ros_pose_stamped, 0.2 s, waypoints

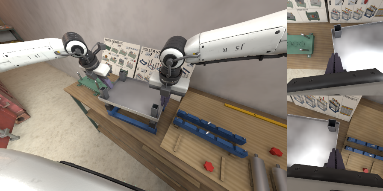R 460 5 179, 20 -3 -98, -14 -99 0, 3. L 507 319 178, 34 -5 -94, -14 -99 0, 3. Base. Head 15 45. Camera 149 22 529, 68 19 -71, 27 -96 0
right_pose: {position: {x: 0.4595, y: 0.0054, z: 0.1792}, orientation: {x: 0.992, y: -0.072, z: 0.101, w: 0.009}}
right_gripper: {position: 0.0027}
left_pose: {position: {x: 0.5068, y: 0.3189, z: 0.1779}, orientation: {x: 0.982, y: -0.070, z: 0.174, w: 0.012}}
left_gripper: {position: 0.0027}
base: {forward: 0.0000, left: 0.0000, turn_left: 0.000}
head: {pan: 0.270, tilt: 0.790}

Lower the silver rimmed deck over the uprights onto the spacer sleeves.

right_pose: {position: {x: 0.4586, y: 0.0042, z: 0.1351}, orientation: {x: 0.992, y: -0.070, z: 0.104, w: 0.009}}
right_gripper: {position: 0.0000}
left_pose: {position: {x: 0.5050, y: 0.3195, z: 0.1349}, orientation: {x: 0.983, y: -0.068, z: 0.173, w: 0.012}}
left_gripper: {position: 0.0003}
head: {pan: 0.261, tilt: 0.792}
